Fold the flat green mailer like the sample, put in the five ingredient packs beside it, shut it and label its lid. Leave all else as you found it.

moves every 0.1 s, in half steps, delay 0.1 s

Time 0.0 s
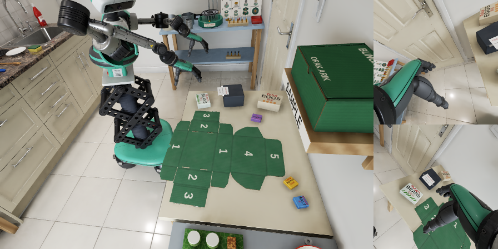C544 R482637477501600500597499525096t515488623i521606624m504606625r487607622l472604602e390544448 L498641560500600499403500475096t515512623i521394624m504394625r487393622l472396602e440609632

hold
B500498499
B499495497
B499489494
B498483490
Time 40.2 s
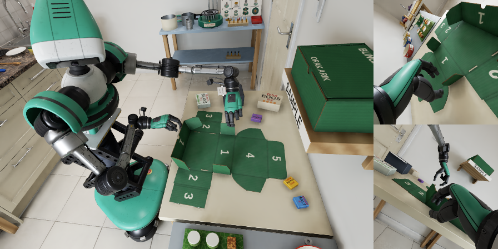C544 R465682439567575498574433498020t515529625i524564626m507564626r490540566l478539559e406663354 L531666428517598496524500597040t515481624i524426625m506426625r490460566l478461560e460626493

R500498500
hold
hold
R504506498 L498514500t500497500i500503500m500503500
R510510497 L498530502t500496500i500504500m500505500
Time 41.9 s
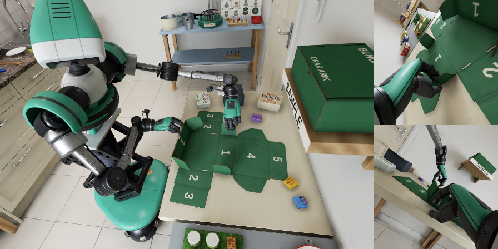C544 R468685438567575498575433498020t515529625i524564626m507564626r490540566l478539559e406662354 L531677429517598496524500597011t515468624i524441625m506444625r490460566l478461560e459631493

Lt500496500i500505500m500504500
Lt499496500i500505500
R506498499 Lt499500500i499505500m500501500
R514498496 Lt501491497i498503498m500505497l500499499
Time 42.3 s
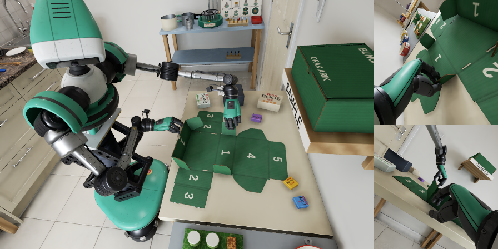C544 R468685438567575498574433498020t515529625i524564626m507564626r490540566l478539559e406662354 L531677429517598496524500597002t515465624i524446625m506448626r490460566l478461560e459631493

R520500496 Lt502481492i498507496m499510494r500500497l501500497
R521500493 Lt504473488i497510495m498513492l501500497
R520500496e510492499 L494496499t503475489r500500497l501499497
R516500496m499502500e510492499 L486490500500500498500i498510495m497514492r500500497l501499497
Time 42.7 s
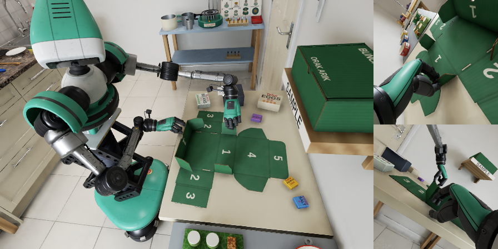C544 R472685437567575498575433498020t515529625i524564626m507563625r490540566l478539559e407661353 L531677429517598496524500597000t516462623i523449624m509450625r490460563l479461557e459631493

R510500499 L476486503499500494500
L468484504497498492500r500500497l500500498e486514552
L462486503497500494500e484512550
Rm501504501 L460488503497502494500t504475489i498509496m498513493r500499497l500500498
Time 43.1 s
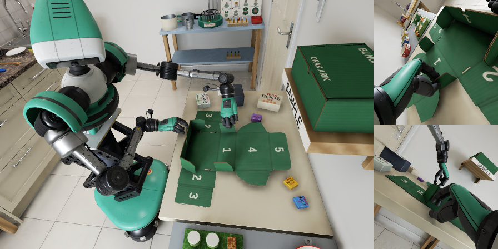C544 R473685437567574498574433498019t515529625i524564626m506561624r490540566l478539559e408660353 L526674430522597495523500597000t515462623i523449624m507450624r490460560l479460554e456634503

Rm501506502 L458494503499502494500
R504502498m501507502 L458496505499502494500
L459502507498502496500i497509496m499512493r499499498l500499499
Rm500508503 L459506509498500496500
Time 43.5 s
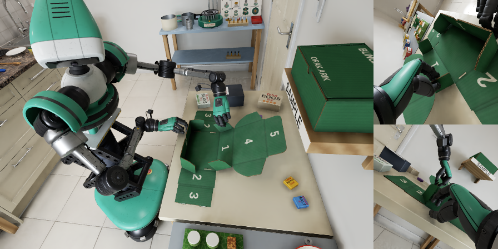C544 R473685437567574498574433498019t515529625i524564626m506561624r490540566l478539559e408660353 L519672431528596494524499597000t514462623i524449624m506451624r490459557l479460552e452637512

Rm500509503 L459512509498500496500
L459516509500500496500t507475489r500499499l500499499
Rm501509503 L463522509500500496500
Rm501509503 L465526508500502496500
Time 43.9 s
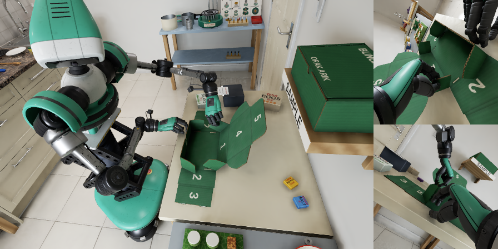C544 R473685437567574498574433498019t515529625i524564626m506562624r490540566l478539559e408661353 L512672432532594492524500597000t513462623i523448624m505451624r490458556l478459551e449639518

Rm501510503 L469528508500502498500
L475528507500500498500i497510495m500511494
L482522504
Rm500506501 L490514503500500500500m501510495
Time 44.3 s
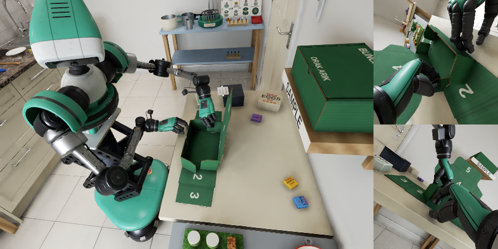C544 R473685437567574498574433498021t515529625i524564626m507566626r490540566l478539559e408661353 L506677434537593491524500597000t514462623i522448624m503451624r490457556l478458551e444641524

hold
hold
Rm500504501 L498506500
Rm500503501
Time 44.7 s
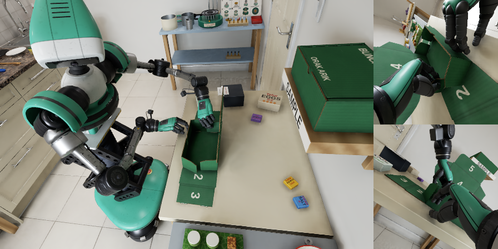C544 R473685437567574498574433498021t515529625i524564626m506567626r490540566l478539559e408660353 L505677434537592491525499597000t514462623i522448624m502451624r490457556l478458551e443641524

Rt500498500i500502500m500505500 L498506502t506471486i498512494m503511494
Rt500493500i500507500m500511500 L501506512498508502500t506469485i498514494m503512494
Ri500507500m500513500 L507508523498516500500t506469484
Rt500493500m500512500 L509508527498524502500i499514493m501513493
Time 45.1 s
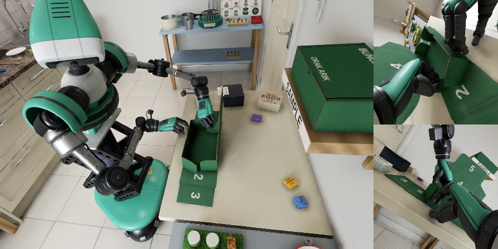C544 R473685437567574498574433498025t515528625i524567626m506568625r490540566l478539559e408660353 L506677435537592490527500596000t514462623i521448624m504451624r490457556l478458551e443641525

Rt500493500 L512506529501530506500
Rt500493500 L515504526501536510500
R500500500t500493500 L519502524500542512500t505468484i494511495
R494498501500498500500t499493500m500502501 L523502521498544514500
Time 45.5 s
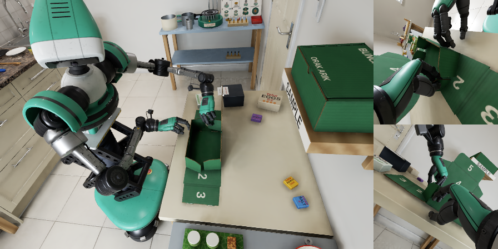C544 R473685437567574498574433497035t515524624i524572626m506576625r490540566l478539559e408660353 L508677441530593480550502587000t515462623i527450624m506451624r490457556l478458551e446640521

R486492502500496500500m500501501 L525504521496542517500
R472480502499494504500t499494501m500499501 L525504519496540517500t505469484i497514493m499514492
R464462501499490510500t500498501m500498500 L524506517496534515500
R472436487499490522500t500503501m500496500e508480471 L515506508497520508500
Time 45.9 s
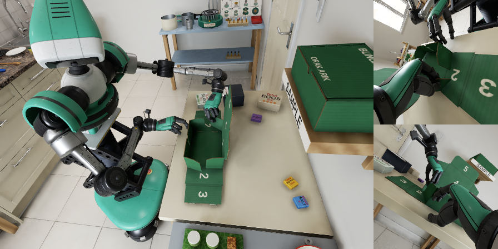C544 R469682437565576500576435500042t514517624i524572626m506577626r490540566l478539559e407660350 L512676444513594470573511568000t515461623i525449624m506450624r490457556l478458551e454635508

R488416471499492536500t501504500m500495499e520466467
R503414457497490541500t500504500e522458463 Li494512494
R514426448497488539500e514452454
R527450430496484531500
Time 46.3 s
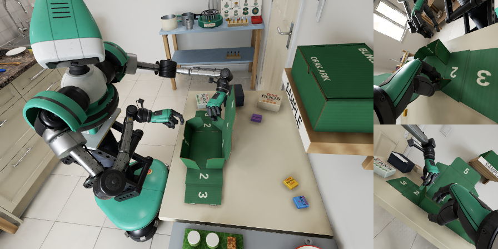C544 R466667432548588503588452506036t515521625i524572626m506572625r490540566l478539559e410654345 L513676445510594468576514563000t515462623i526450624m507450624r490457556l478458551e455634507

R540470418495482521500 L500508500
R547484409496480517500
R549488405498478514500
R542492404499478510500
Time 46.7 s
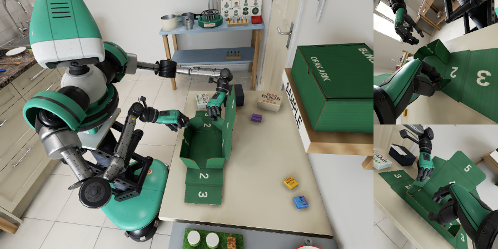C544 R473660415531595505593469519035t515522625i524572626m506572625r490540566l478539559e405642329 L513676445510594468576514563000t515462623i526450624m507450624r490457556l478458551e455634507

R534492403501476506500
R524494400504472501500
R514496400508470497500
R504498403509470493500
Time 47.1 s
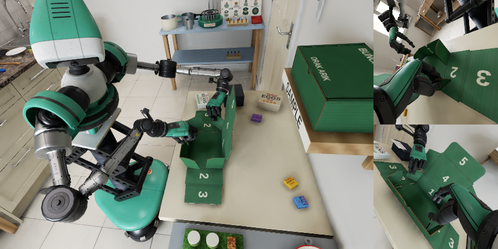C544 R481658392525596512588472539035t515522625i524572626m506572625r490540566l478539559e387627313 L513676445510594468576514563000t515462623i526450624m507450624r490457556l478458551e455634507

R498500405511470491500
R495500412513472488500
R494500418512474486500e446478491 Lt506468483i494513493
R492502420510474487500e459500497
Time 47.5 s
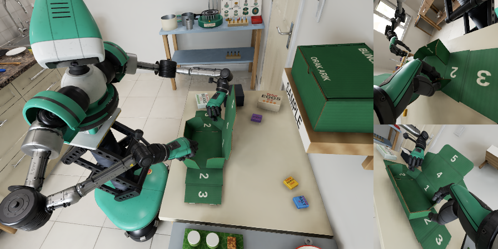C544 R480657372529592525576462553035t515522625i524572626m506572625r490540566l478539559e372618308 L513676445510594468576514563000t515461623i525449624m507450624r490457556l478458551e455634507

R491504414512470486500e472518502
R490502406514464486500e487530506 L500508500500500502500
R490502401516464482500e503534508 L502508502496500502500
R490508401520464479500 L503512506492500503500
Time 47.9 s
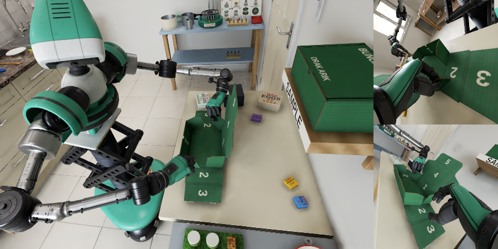C544 R478657355531587538561451562035t515522625i524572626m506572625r490540566l478539559e368621309 L513676445509594468576514563000t515461623i521449624m506450624r490457556l478458551e455635507

R491530414524470479500e531574524 L501516512483500506500
R494554432528480478500e539596539 L504518516475500507500
R494576452530488480500e543604553 L506520515473500509500
R496584470530494482500e548594560 L506518513475500509500
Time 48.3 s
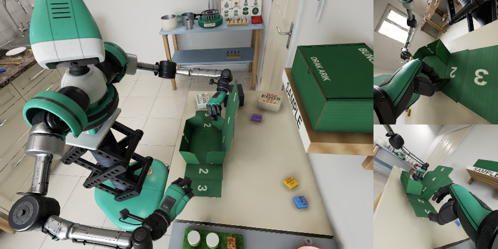C544 R477662337536573558538432562035t515522625i524572626m506572625r490540566l478539559e373635313 L514677447507590456576524561000t515461623i521449624m506450624r490457556l478458551e454636507

R498568486523496489500e542566549 L503516510483500506500
R500542496513498494500e530536530 L503514506490498503500t505469484i499513494m498515492
R500518502506498497500
L500510500500500502500
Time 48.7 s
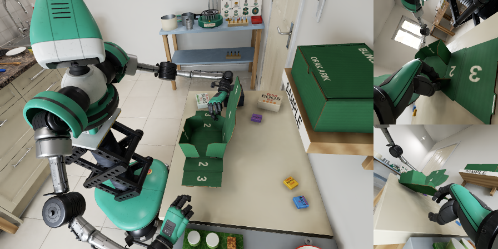C544 R476676332542557570529418549035t515522625i524572626m506572625r490540566l478539559e382650324 L515679449504583444575535557000t515461623i524449624m507450625r490457556l478458551e455637504

hold
hold
L498510500
hold
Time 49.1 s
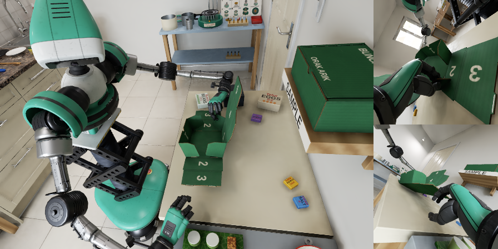C544 R476676333542557571529418549035t515522625i524572626m506572625r490540566l478539559e382650324 L515679448503582444575536556000t515461623i525449624m507450625r490457556l478458551e455636504

hold
R502502502
hold
hold
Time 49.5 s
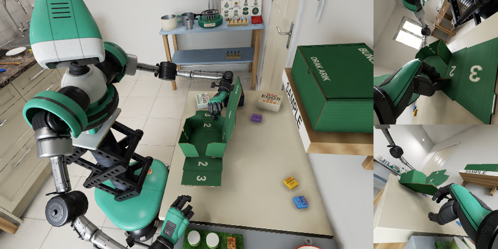C544 R476676333541557571529418550035t515522625i524572626m506572625r490540566l478539559e382650324 L515679448503582444575536556000t515461623i525449624m507450625r490457556l478458551e455636504

hold
R519492510500510500500
R537484522500520500500
R536482528500522500500
R528486531500516500500
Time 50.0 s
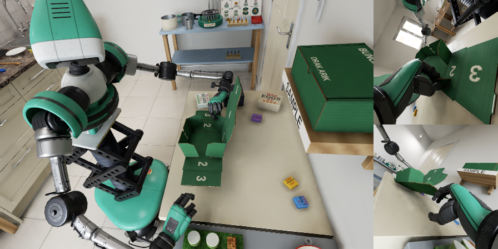C544 R481674335547558567533418547035t515522625i524572626m506572625r490540566l478539559e379652324 L515679448503582444575536556000t515461623i525449624m507450625r490457556l478458551e455636504

R518492534 L496510497504494500500
R510496535 L493508491508488497500
R503496528 L484506484513476494500
R502492518500496498500 L477504477519466492500e455526576
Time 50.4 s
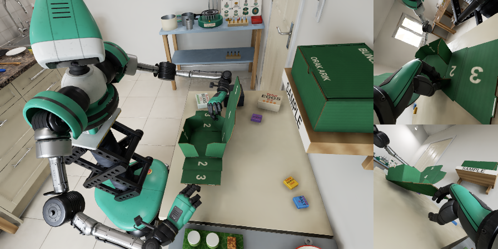C544 R484673342551558564536418545035t515522625i524572626m506572625r490540566l478539559e377653326 L514678448508584447572532562000t516461623i525449624m507450625r490457556l478458551e451640511

R504492514500494500500 L472502469521456489500e451516579
R506490515500492500500 L471502463523450487500
R504488520498488502500 L471506459522446485500
R507488521496486502500 L474510455520442483500
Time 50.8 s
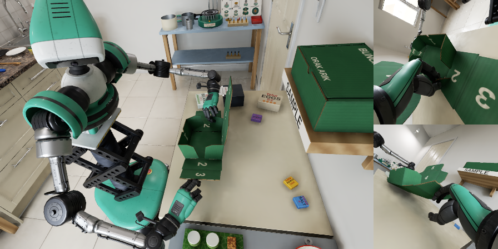C544 R485670346548557567533418547035t515522625i524572626m506572625r490540566l478539559e379653326 L509678443531590468548514586000t516462624i525449624m506451624r490457556l478458551e441642527

R509488523496484502500 L476510453518440482500
R509490527496482500500 L480510452516440484500t504467483i495512494m498512493
R510490533494480497500 L484514454513440488500
R513490537491478491500m500501501 L490516455507438491500
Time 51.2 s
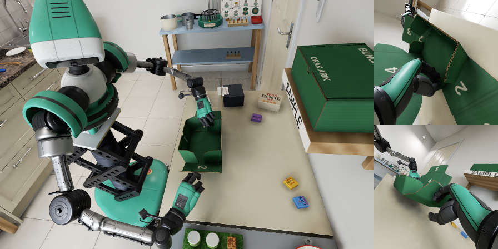C544 R486668351539560570527420553034t515522625i524572626m506571625r490540566l478539559e386652326 L506677434550587498507499600000t516463624i523450624m507452624r490457556l478458551e440643527

R512492535489480491500e535490504 L499512460503442494500
R509494527491484493500 L504506469504456498500
R504496516495490495500 L508502481508474499500
L509496491510492501500
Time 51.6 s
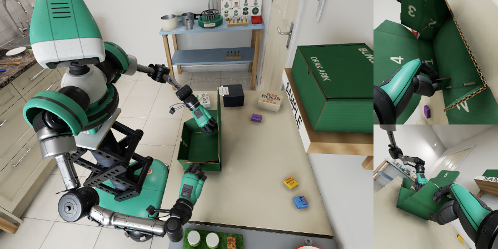C544 R488666358533562571515422561034t515522625i524572626m506571626r490540566l478539559e392650327 L506678428549585519471495596000t515462624i522449624m508451624r490457556l478458551e443648517

L508494497508500501500
R500500502 L506494499504502501500
Rm500502500 Lm497514492
L502500500502502500500
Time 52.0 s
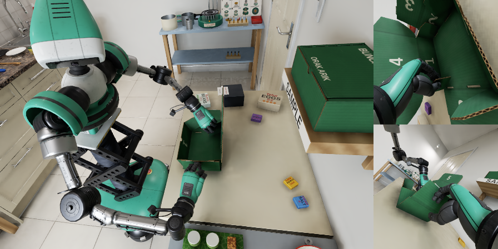C544 R488666359533562571514422561034t515522625i524572626m506571626r490540566l478539559e392650328 L508677428548584523470490595000t516462623i523449624m508450625r490457556l478458551e445647515

hold
hold
R502488520496490497500t500498500i500502500m501503500
R503476542491482493500t500493500i500507500m501510500
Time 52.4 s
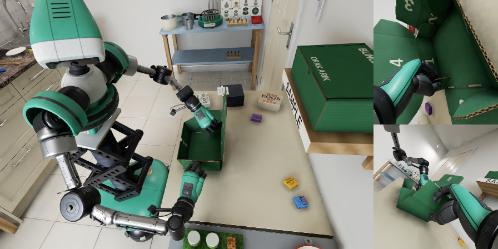C544 R488666359532562571513422562035t515522625i524572626m506572625r490540566l478539559e393650328 L508677427548584524471490595000t516461623i523449624m506451625r490457556l478458551e445647515

R503476554t500487500i500512500m501517499
R497486559498504502500t500484500i500516500m500523498
R494498561505520509500t500482500i500518500m499524498e451520494 Li498512495m499514491
R490506562508532515500t501482499i500523498m499515500e434520490
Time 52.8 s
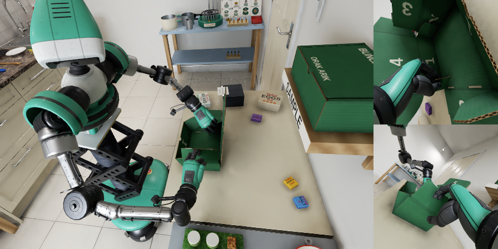C544 R488662371530564570510424565067t514507625i524586626m507593624r490540566l478539559e390652328 L508677427548584524471490595000t516461623i523449624m506450625r490457556l478458551e445647515

R488508548500532516500t501484498i500520497m499510501e437506484
R490504530488526516500i500515496m500504501 L498502502
R490504519482524514500i500509497m500501501 L498504502
R490504517482522514500i500505498 L500506500
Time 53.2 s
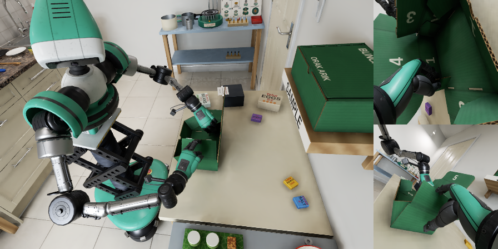C544 R486664379536571561533429563096t515489623i523609623m506607625r490540566l478539559e380650323 L508677428548584524471490595000t516462623i524449624m506450625r490457556l478458551e445647515

R488504518484522514500i500501499 L500506500
R490506515486520514500i500497501 L498508500
R490508513490520513500i500495502 L498510500
R489508511494520513500i500492503m501498500 L500512502
